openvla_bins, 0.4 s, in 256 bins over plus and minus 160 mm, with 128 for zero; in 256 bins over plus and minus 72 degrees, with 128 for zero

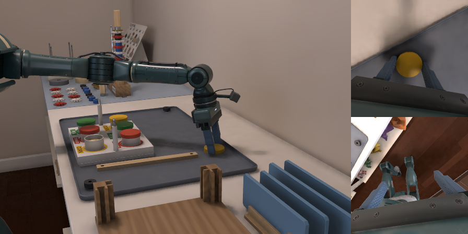R -415 -45 715, 2 96 29, -27 28 -92, 110. L 114 83 1210, 21 95 21, -35 28 -89, 59. Base. Camera 448, -2 -96 -29

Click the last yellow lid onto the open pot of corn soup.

128 128 128 128 128 128 255 117 109 121 128 131 129 118 128 128 128
